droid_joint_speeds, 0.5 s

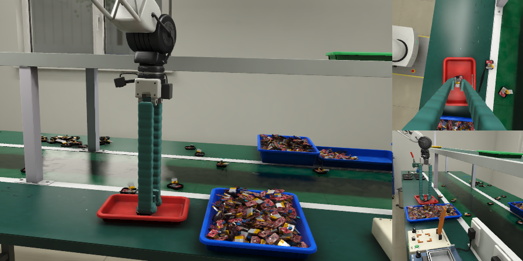R joints 16 6 113 1 60 73, 633 -160 790, 0 1 -100, 100 1 0, 25. Torso joints 94. Camera -214 -412 1136, 97 16 -18, 16 -99 3

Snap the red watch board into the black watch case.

[0.09, 0.02, -0.03, 0.19, 0.09, -0.20, 0.87, 0.000]
